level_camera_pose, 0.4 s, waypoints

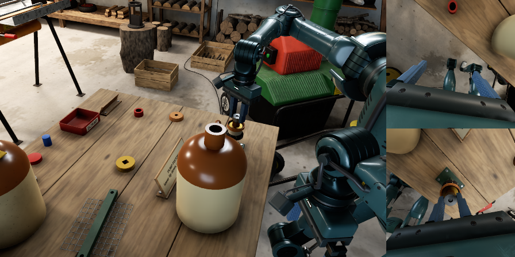R 161 516 792, 0 100 0, -63 0 77, 29. L 219 465 315, 0 100 0, -10 0 99, 110. Base. Camera 665, 3 58 81, 100 -4 0
R540629448500600500437500577029 L555616329500600500490500599110 B500500500

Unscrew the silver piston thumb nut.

R540629448499600501457499590044 B499500500
